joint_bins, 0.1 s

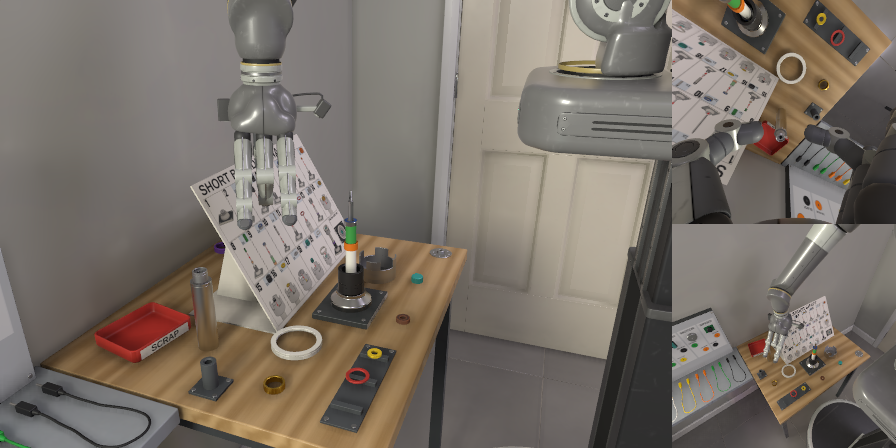R joints 1 36 26 114 -37 39 -86, 529 180 1049, 3 2 -100, -49 87 0, 47, tips 0 -36 158, 30 125 157, 0 34 160, -30 116 164. Torso joints 949. Base. Camera 140 885 1326, 33 -86 -38, -94 -35 -1

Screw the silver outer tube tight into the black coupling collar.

123 140 129 113 122 136 115 78 128 128 128 128 128 128 128 128 128 128 128 128 128 128 128 128
